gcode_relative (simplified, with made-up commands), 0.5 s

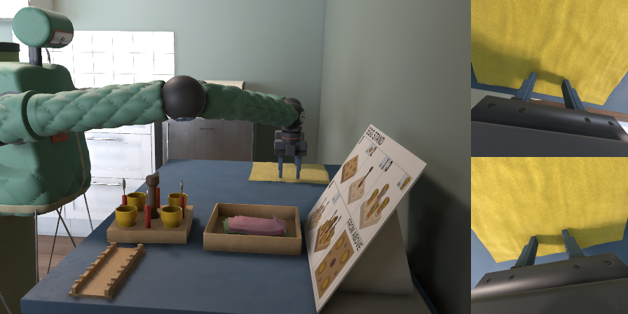R 853 255 18, 0 0 -100, 99 11 0, 49. L 830 452 18, 0 -1 -100, -99 -11 0, 51. Base. Camera 994 -1276 419, -21 95 -22, 98 22 2

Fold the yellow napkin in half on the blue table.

T1 G91 G1 X0.1 Y-0.1 Z-4.7
T2 G91 G1 X0.3 Y0.0 Z-5.0
